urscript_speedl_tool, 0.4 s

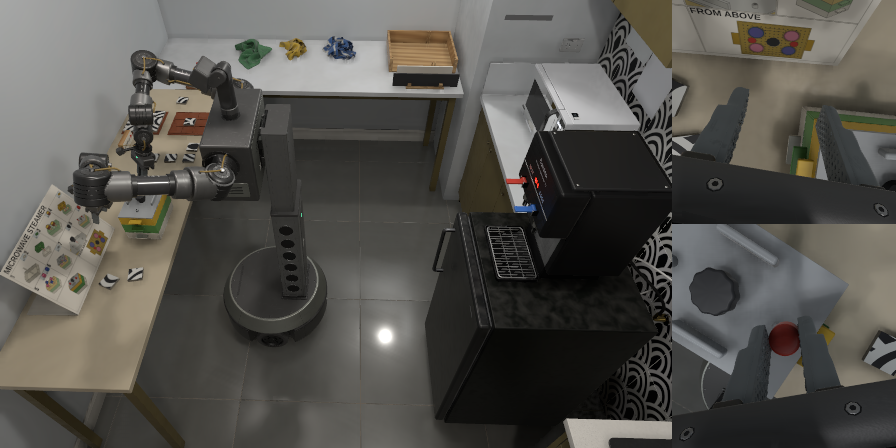R -801 1329 1399, -26 94 -22, -67 -1 75, 23. L -900 1318 1188, -33 94 5, 15 -1 99, 53. Base. Camera 1522, 0 76 65, 100 0 0

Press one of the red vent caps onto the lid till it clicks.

speedl(in_tool([-0.002, -0.020, 0.024, 0.01, 0.00, -0.01]), a=5) # right
rq_move(255) # right
speedl(in_tool([0.008, -0.016, 0.003, 0.08, 0.03, -0.17]), a=5) # left
rq_move(131) # left
set_base([0.000, 0.000, 0.000])
